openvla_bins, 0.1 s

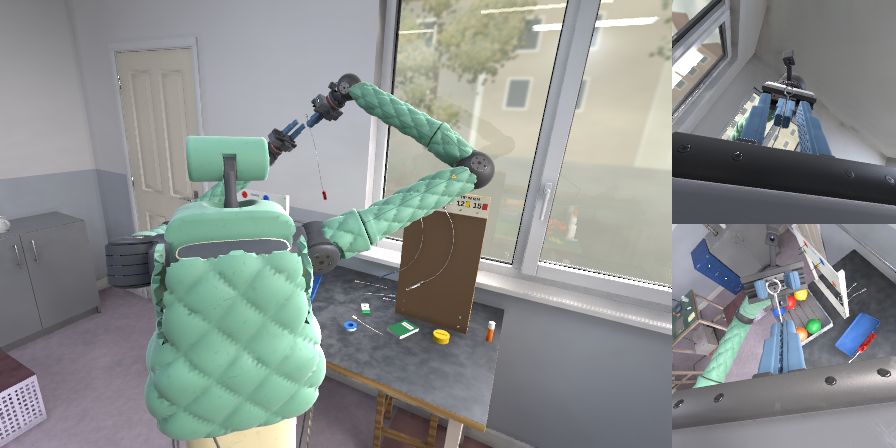R -96 -380 1329, -68 43 59, 69 10 72, 1. L -146 -388 1378, 73 -53 -43, -59 -16 -79, 30. Base. Camera 856, 4 -95 -30

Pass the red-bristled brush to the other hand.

128 128 128 128 128 128 1 128 128 128 128 128 128 71 127 128 127
